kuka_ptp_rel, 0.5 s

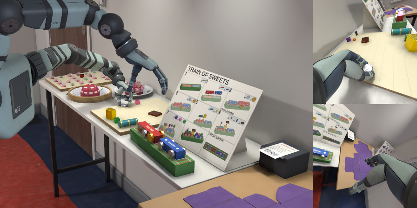R joints 152 11 48 87 55 -26 -15, 550 -89 328, 0 0 -100, 100 0 0, 81, tips 13 -10 103, 18 89 104, 3 90 105, -11 90 102. L joints 112 85 20 41 -2 -80 -67, 331 618 28, -8 -57 -82, -99 14 0, 13, tips 14 -22 105, 13 -58 105, 5 -36 60, -8 -34 54. Torso joints 624. Base. Camera 729 -1238 685, -12 94 -33, 99 13 1

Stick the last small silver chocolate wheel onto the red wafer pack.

R: PTP_REL {A1 0.08, A2 0.20, A3 -0.03, A4 0.24, A5 -0.06, A6 0.09, A7 0.04}
L: PTP_REL {A1 33.71, A2 -0.62, A3 -40.02, A4 4.13, A5 -25.22, A6 2.66, A7 21.30}
L: GRIP(0.0)
L: SET_thumb({thumb_x -0.3, thumb_y 2.6, thumb_z 0.5})
L: SET_index({index_x -0.7, index_y -2.2, index_z 0.5})
L: SET_middle({middle_x 0.1, middle_y -0.1, middle_z -3.1})
L: SET_ring({ring_x 0.0, ring_y -1.0, ring_z -3.3})
